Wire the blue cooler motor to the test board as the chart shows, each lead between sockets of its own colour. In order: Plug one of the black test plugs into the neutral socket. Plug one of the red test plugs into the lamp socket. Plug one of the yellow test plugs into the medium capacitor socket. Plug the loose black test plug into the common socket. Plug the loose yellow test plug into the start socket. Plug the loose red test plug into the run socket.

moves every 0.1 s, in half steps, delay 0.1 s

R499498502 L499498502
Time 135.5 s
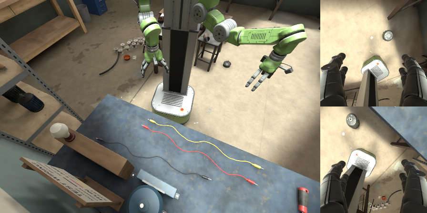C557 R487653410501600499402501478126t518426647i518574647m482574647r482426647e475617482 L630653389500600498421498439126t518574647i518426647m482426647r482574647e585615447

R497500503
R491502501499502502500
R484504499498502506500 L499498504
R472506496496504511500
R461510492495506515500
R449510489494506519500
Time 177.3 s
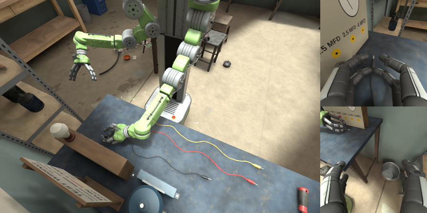C557 R366674420498562421400500502126t518426647i518574647m482574647r482426647e443644481 L419693328413549509511500599022t518519647i518481646m482488644r482507643e513643386

Lm498507498r500488495
Lm498507498
Lm498507498r501489495
Lm498507498r501489495
Lm497506498r501489495
Lm500511497
Lm500519490r500484490
hold
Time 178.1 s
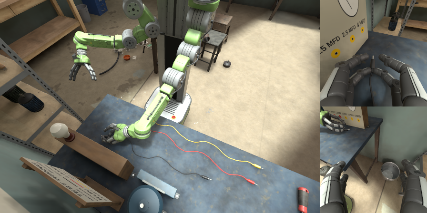C557 R366674420498562421400500502126t518426647i518574647m482574647r482426647e443644481 L419693328413549509511500599022t518519647i518481646m482488644r482506643e513643386

L503508503
Lm500517491
Lm500517492
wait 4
L505492504
L506476502500498500500
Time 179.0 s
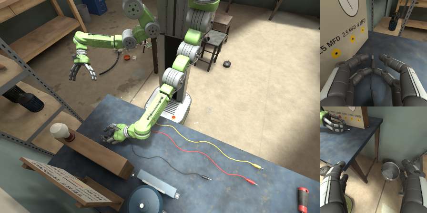C557 R366674420498562421400500502126t518426647i518574647m482574647r482426647e443644481 L419693328413549510511500599022t518519647i518481646m482489644r482507643e513643386

L507452492500486500500
L512440483500474500500
L516444474500466500500
L519460470500462500500
L524472470500462500500
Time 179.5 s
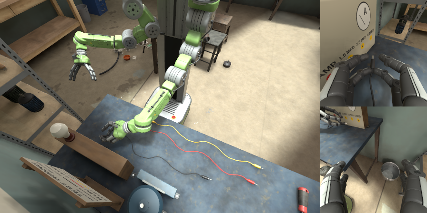C557 R366674420498562421400500502126t518426647i518574647m482574647r482426647e443644481 L421682323413549493491500600022t518519647i518481646m482489644r482507643e518645394

L528476471499462502500
L533478474499460502500
L540482479500460500500
L545486482500460500500
L550488482498460499500
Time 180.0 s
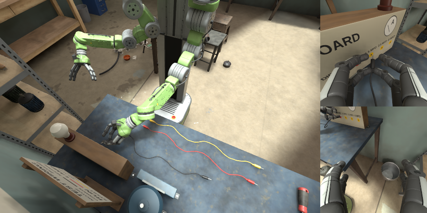C557 R366674420499562421400500502126t518426647i518574647m482574647r482426647e443644481 L430676315421549463457499590022t518519647i518481646m482489644r482507643e523649404

L553492485498460499500
L555494485500460500500
L557498486500460500500
L558498486500460500500
L560502489500462500500
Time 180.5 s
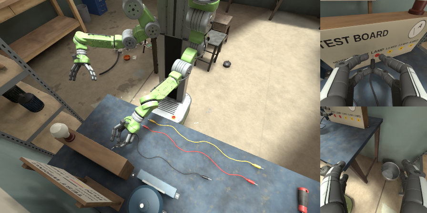C557 R366674420498562421400500502126t518426647i518574647m482574647r482426647e443644481 L446675310442549435426500567022t518519647i518481646m482489644r482507643e528650413

L558504488498462499500
L553510489498466499500
L545514489500472500500
L527522485500482500500
L507524483
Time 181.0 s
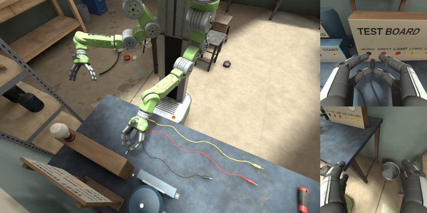C557 R366674420498562421400500502126t518426647i518574647m482574647r482426647e443644481 L459678306461549422411500545022t518519647i518481646m482489644r482507643e530652417

L498518487
L498508493
hold
L504500501
hold
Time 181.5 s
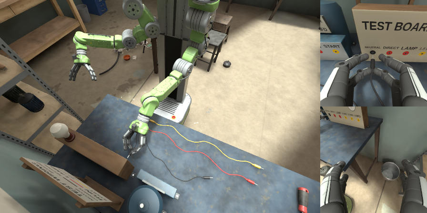C557 R366674420498562421400500502126t518426647i518574647m482574647r482426647e443644481 L458680304461549422410500544022t518519647i518481646m482489644r482507643e529652415

hold
hold
hold
L497496495500498500500
L495492488
L495496488
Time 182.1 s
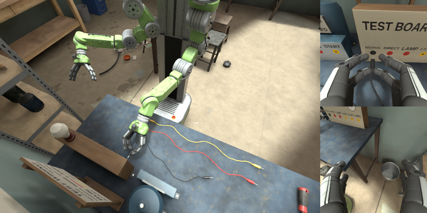C557 R366674420498562421400500502126t518426647i518574647m482574647r482426647e443644481 L457680303462549421410500544022t518519647i518481646m482489644r482507643e527652414

L499502491
L498504493
L498506493
L498506493
L498502493
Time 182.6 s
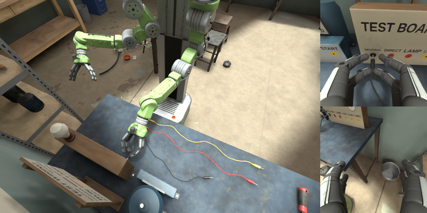C557 R366674420498562421400500502126t518426647i518574647m482574647r482426647e443644481 L456681301462549421410500544022t518519647i518481646m482489644r482507643e526652412

L498498493
L497494491
L495492488
L495494484
L493498481
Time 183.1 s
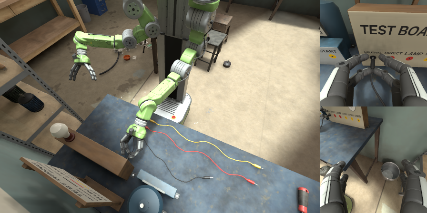C557 R366674420498562421400500502126t518426647i518574647m482574647r482426647e443644481 L455681298462549422410500544022t518519647i518481646m482489643r482507643e525651409

L493498483
L491496481
L491496476
L491496476
L494498486
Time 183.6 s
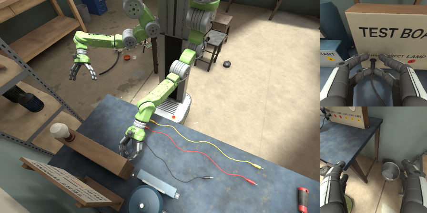C557 R367674421498562421400500502126t518426647i518574647m482574647r482426647e443644481 L454681296463550422410500543022t518519647i518481646m482489642r482508642e523650407

L498498493
L500498500
L503498505
L505498510
hold
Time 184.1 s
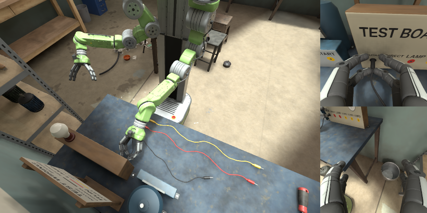C557 R366674420498562421400500502126t518426647i518574647m482574647r482426647e443644481 L455681297462549422410500544022t518519647i518481646m482489643r482507642e524650409

L504498507
Lm500518491
hold
Lt500502500i500498500m500492502r500508503
Lt500507500i500493500m500482503r500524505
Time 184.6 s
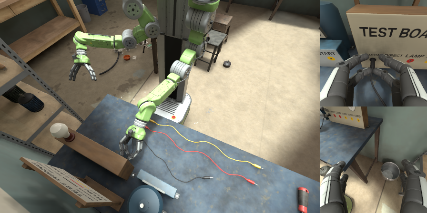C557 R366674420498562421400500502126t518426647i518574647m482574647r482426647e443644481 L455681297462549421410500544022t518519647i518481646m482489644r482506642e524651409

Lm500479503r500528505
Lm500487502r500518503
Lm500498500r500503500
Lm500503500
L502498501r500496499
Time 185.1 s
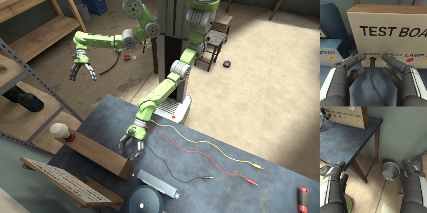C557 R366674420498562421400500502126t518426647i518574647m482574647r482426647e443644481 L455681298462549421410500544036t518526647i518474646m482473647r482527647e524651409

L503486503
L505470510500502500500
L504454522500508500500r500499500
L501446532500518500500
L494458534500528500500
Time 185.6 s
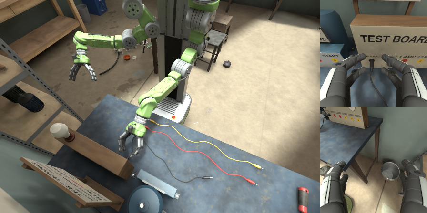C557 R366674420498562421400500502126t518426647i518574647m482574647r482426647e443644481 L455673302457549424413500549036t518526647i518474646m482474647r482526646e527649412

L484474533502534501500
L480486532502538501500
L482490530500540500500
L488496532500540500500
L493498531500538500500
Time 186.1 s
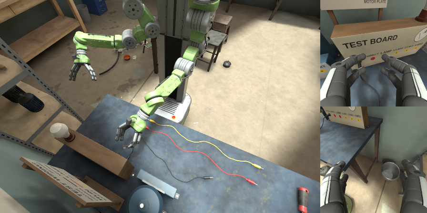C557 R366674420498562421400500502126t518426647i518574647m482574647r482426647e443644481 L450669311435550442434500575036t518526647i518474646m482474647r482526646e530649412

L498498533502540499500
L503498532502540499500
L510502530500540500500
L514506529500538500500
L518506529502538501500
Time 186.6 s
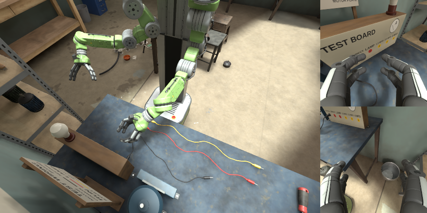C557 R366674420498562421400500502126t518426647i518574647m482574647r482426647e443644481 L450669320419550471467501594036t518526647i518474646m482474647r482526646e533648409

L522506530502538499500
L529508530501540498500
L533510529501540498500
L537512530502540501500
L539512529502538499500
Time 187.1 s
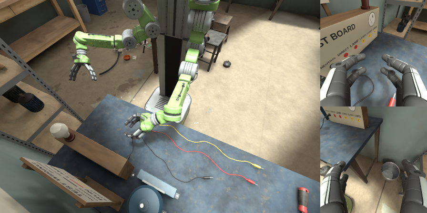C557 R366674420498562421400500502126t518426647i518574647m482574647r482426647e443644481 L457672328414551498498500600036t518526647i518474646m482474647r482526646e535646402

L542512527501538498500
L543514530501540498500
L547516531501540498500
L548516529501538498500
L547520525501534498500
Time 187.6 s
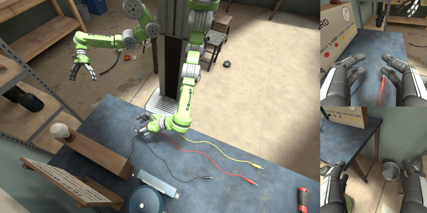C557 R366674420498562421400500502126t518426647i518574647m482574647r482426647e443644481 L469676337420551530535501594036t518526647i518474646m482474647r482526646e537642395

L544524520501532498500
L533530514501522496500
L518532510501514498500
L506524506
L501512502
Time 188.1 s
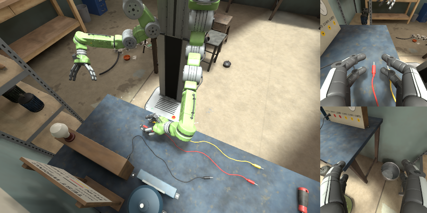C557 R366674420498562421400500502126t518426647i518574647m482574647r482426647e443644481 L475683340425552541549500587036t518526647i518474646m482474647r482526646e537641389

L499504502501500498500
hold
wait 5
L501500502
hold
hold
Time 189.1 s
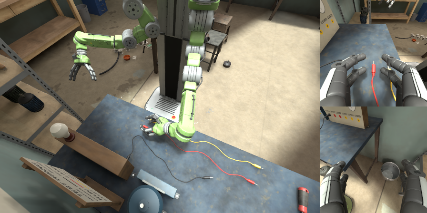C557 R366674420498562421400500502126t518426647i518574647m482574647r482426647e443644481 L475684340426552542549500587036t518526647i518474646m482474647r482526646e537641389

hold
L499506504t500495500i500504500m500505500r500496500
L498514506
L498528506t500495500i500504500m500505500r500496500
L499536504499500502500t500497500i500504500m500504500r500496500
L499534504t500491497i500512496m500513496r500488496
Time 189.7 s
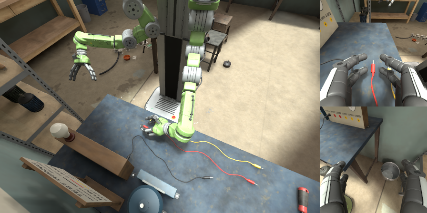C557 R366674420498562421400500502126t518426647i518574647m482574647r482426647e443644481 L475688341426552542549500587027t518521647i518478646m482479647r482522646e537643389

L501528502t500499500i500501500m500501500r500499500
L502516501t500494498i500507498m500508497r500493498
L501508502t500503502i500496502m500495502r500504502
Lm500495502
Lt500504501r500504502
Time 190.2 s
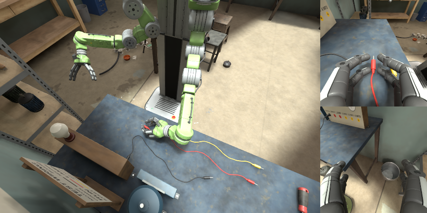C557 R366674420498562421400500502126t518426647i518574647m482574647r482426647e443644481 L474693341425552541549500587019t518517646i518483646m482485645r482516645e537645389

Lt500502500m500494502
Lm500494502r500505503
L499504502m500511499r500490500
Lm500520491r500481492
hold
hold
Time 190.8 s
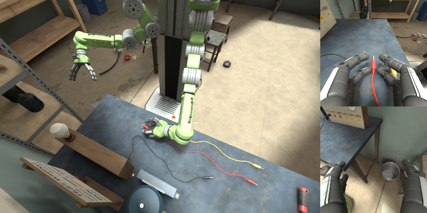C557 R366674420498562421400500502126t518426647i518574647m482574647r482426647e443644481 L474693341425552542549500587022t518519646i518481646m482493644r482511645e536645389

Lm500511494r500488493
Lr500488494
hold
Lm500510495
Lr499489495
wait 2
Lm500517490r500481490
hold
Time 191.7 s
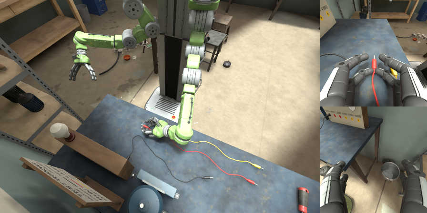C557 R366674420498562421400500502126t518426647i518574647m482574647r482426647e443644481 L474693341425552541549500587022t518519646i518481646m482493643r482511643e536645389

hold
hold
hold
Lr500482491
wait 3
L501488502
L498472501500498500500
L483452495500488500500
L469442491500476500500
L461448484500468500500
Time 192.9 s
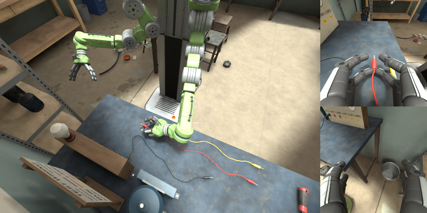C557 R366674420498562421400500502126t518426647i518574647m482574647r482426647e443644481 L472686340423552537543500590022t518519646i518481646m482493643r482511643e536644393

L460464480500464500500
L461474476500462500500
L461478476499460502500
L463480478499460502500
L462484482499462502500
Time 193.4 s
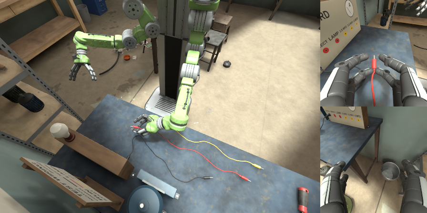C557 R366674420498562421400500502126t518426647i518574647m482574647r482426647e443644481 L461678333415552510511500599022t518519646i518481646m482493643r482511643e535647402

L462484482500462500500
L463488485500460500500
L465488485500460500500
L466492488499462502500
L466492488498462501500
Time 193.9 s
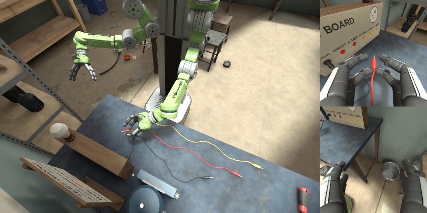C557 R366674420498562421400500502126t518426647i518574647m482574647r482426647e443644481 L450674327418552478473499596022t518519646i518481646m482493643r482511643e533650411

L467496490498462499500
L469496491500462500500
L473498492500460500500
L476500490500460500500
L478500491498462499500
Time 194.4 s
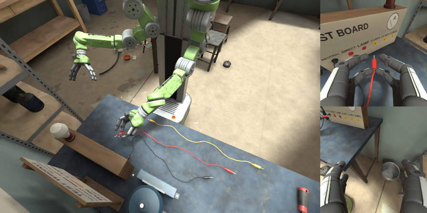C557 R366674420498562421400500502126t518426647i518574647m482574647r482426647e443644481 L443674323429552453445500583022t518519646i518481646m482493643r482511643e530650416

L481504492500462500500
L485506493500462500500
L488506490500462500500
L490506491498462499500
L490510491498466499500
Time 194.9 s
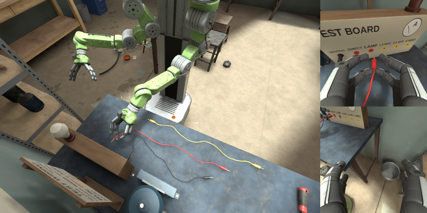C557 R366674420498562421400500502126t518426647i518574647m482574647r482426647e443644481 L438675320449552432420500560022t518519646i518481646m482493643r482511643e524648417

L486512490500472500500
L483514487500482500500
L484516485500490500500
L491512489
L497506495
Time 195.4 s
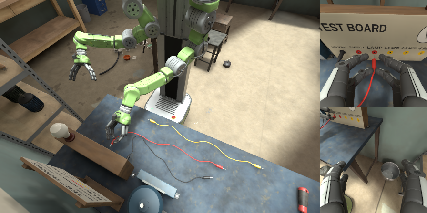C557 R366674420498562421400500502126t518426647i518574647m482574647r482426647e443644481 L434679316462552424410500545022t518519646i518481646m482493643r482511643e517648414

hold
hold
hold
hold
L499498496499498502500
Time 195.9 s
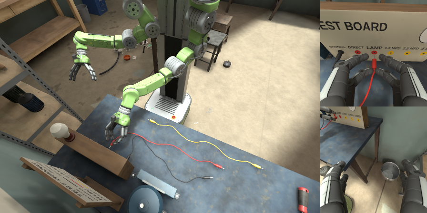C557 R366674420498562421400500502126t518426647i518574647m482574647r482426647e443644481 L434680316462552424411500545022t518519646i518481646m482493643r482511643e517648414

L495498490499496502500
L495500488
L497504491
L500506494
L500504494
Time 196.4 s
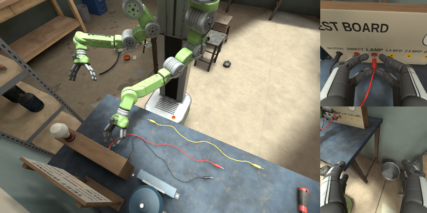C557 R366674420498562421400500502126t518426647i518574647m482574647r482426647e443644481 L432681313463552423410500543022t518519646i518481646m482493643r482511643e514647412

L500506494
L498504493
L497498491
L497492489
L496492486
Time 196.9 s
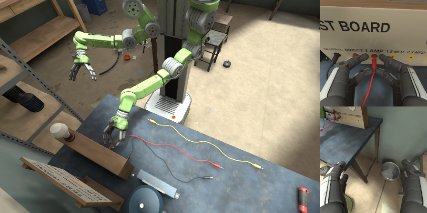C557 R366674420498562421400500502126t518426647i518574647m482574647r482426647e443644481 L431681311463552423410500543022t518519646i518481646m482493643r482511643e513647410

L495494484
L495498482
L493496481
L492496479
L491496474
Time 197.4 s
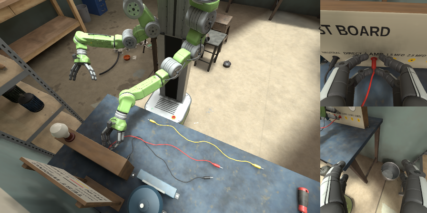C557 R366674421498562421400500502126t518426647i518574647m482574647r482426647e443644481 L430681309463553423410500543022t518519646i518481646m482492642r482510642e511645408

hold
L497498482498500501500
L499498489
L503498497
L505498504
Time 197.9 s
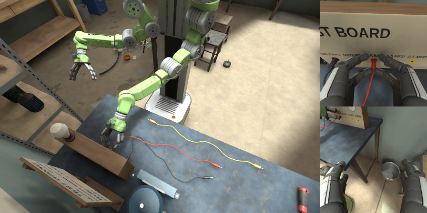C557 R366674420498562421400500502126t518426647i518574647m482574647r482426647e443644481 L430681309463552423410500544022t518519646i518481646m482492642r482510642e511645408

L508498507
L508498507
hold
Lr500482491
hold
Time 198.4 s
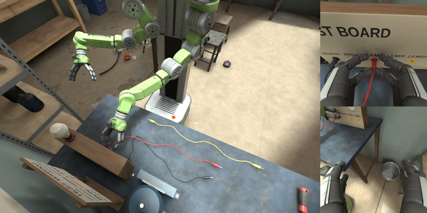C557 R366674420498562421400500502126t518426647i518574647m482574647r482426647e443644481 L430681309463551423410500543022t518519646i518481646m482493643r482511643e512646409

Lt500502500i500498500m500492502r500508502
Lt500506500i500494500m500477505r500519504
Lt500506500m500473505r500522504
Lm500483503r500514502
Lm500497500r500502500
Lm500504499
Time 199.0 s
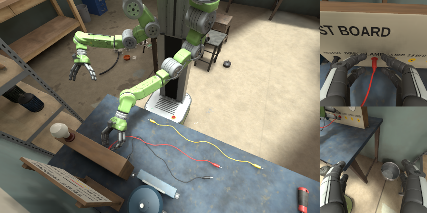C557 R366674420498562421400500502126t518426647i518574647m482574647r482426647e443644481 L431681310463552423410500543034t518525646i518475646m482470647r482529647e512646409

L502498501
L503486503r500498500
L506470508499502502500
L509454519499508502500
L510448530500516500500
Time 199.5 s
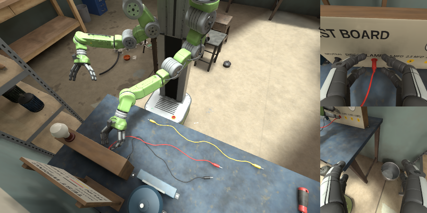C557 R366674420498562421400500502126t518426647i518574647m482574647r482426647e443644481 L431677311462551423410500545034t518525646i518475646m482474646r482526647e514646411

L500456534500526500500
L492474533500534500500
L490488533500538500500
L493492531500538500500
L501494532500538500500
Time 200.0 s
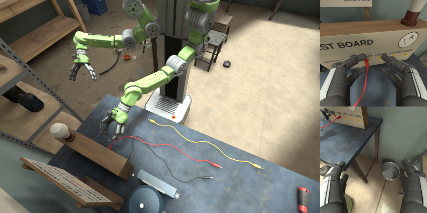C557 R366674420498562421400500502126t518426647i518574647m482574647r482426647e443644481 L429669319443551436426500567035t518525646i518475646m482474646r482526647e520645414

L509496532502538501500
L520498531502538501500
L529502530500538500500
L536502528500538500500
L542504527500540500500
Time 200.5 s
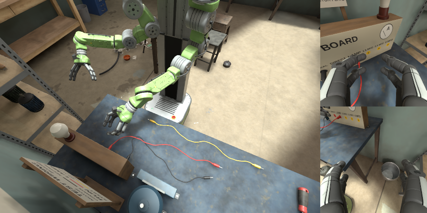C557 R366674420498562421400500502126t518426647i518574647m482574647r482426647e443644481 L432669328425552459452500588035t518525646i518475646m482474646r482526647e527647414

L550506528500540500500
L556508528501538498500
L563510527502538499500
L569510527502538501500
L573512527500540500500
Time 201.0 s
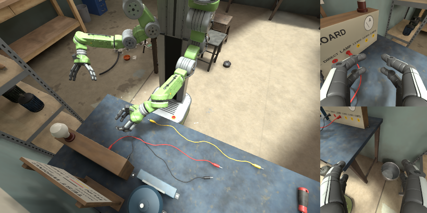C557 R366674420498562421400500502126t518426647i518574647m482574647r482426647e443644481 L446671336415552487485500599035t518525646i518475646m482474646r482526647e534648413

L577514528501540498500
L579516528501538498500
L581516529501538498500
L583518530502538499500
L585520528503538497500
